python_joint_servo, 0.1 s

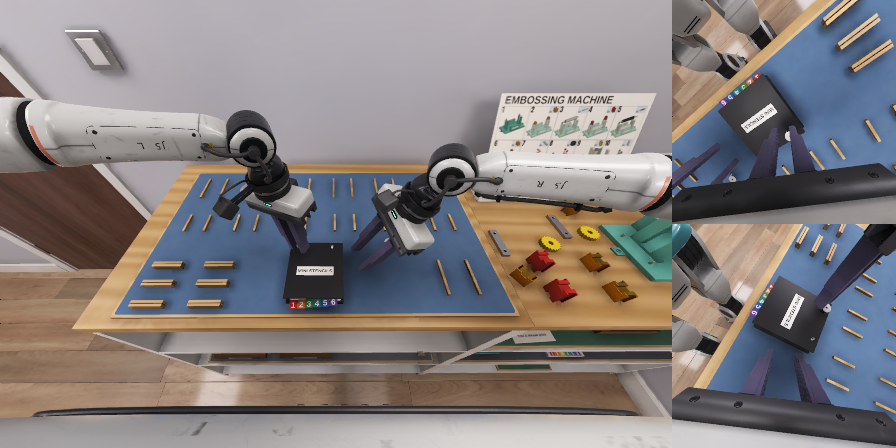R joints 89 42 -100 111 -84 58 -43, 414 -58 921, -1 42 -91, 95 29 13, 39. L joints 99 32 -106 103 -82 71 -139, 439 85 933, 0 -13 -99, 47 88 -12, 20. Torso joints 389. Base. Head 0 50. Camera 147 0 1354, 64 0 -77, 0 -100 0
right.servo_j([1.553, 0.740, -1.741, 1.941, -1.465, 1.007, -0.752])
right.gripper.move(0.039)
left.servo_j([1.731, 0.554, -1.846, 1.806, -1.432, 1.232, -2.418])
left.gripper.move(0.020)
torso.move(0.389)
base.move(0.000, 0.000, 0.000)
head.move(-0.001, 0.874)

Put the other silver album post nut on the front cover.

right.servo_j([1.603, 0.694, -1.763, 1.868, -1.457, 1.109, -0.863])
right.gripper.move(0.040)
left.servo_j([1.718, 0.605, -1.839, 1.845, -1.430, 1.190, -2.279])
torso.move(0.388)
head.move(0.002, 0.873)
